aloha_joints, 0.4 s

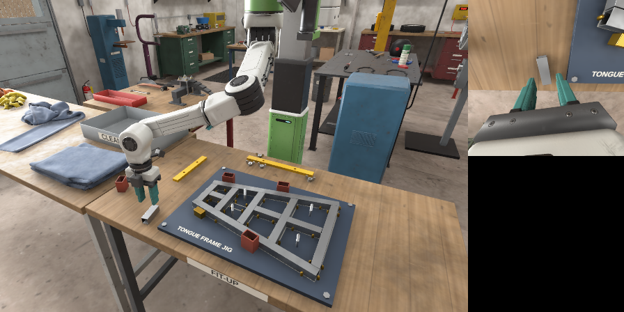R joints -22 76 109 89 104 71 97, 870 -160 82, 0 0 -100, -21 98 0, 41. Torso joints 539. Base. Camera 1353 443 658, -75 -42 -50, -48 87 -1
[-0.383, 1.335, 1.905, 1.549, 1.815, 1.238, 1.687, 0.43, 0.539, 0.000, 0.000, 0.000]

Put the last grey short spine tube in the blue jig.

[-0.340, 1.274, 1.940, 1.452, 1.846, 1.181, 1.713, 0.43, 0.539, 0.000, 0.000, 0.000]
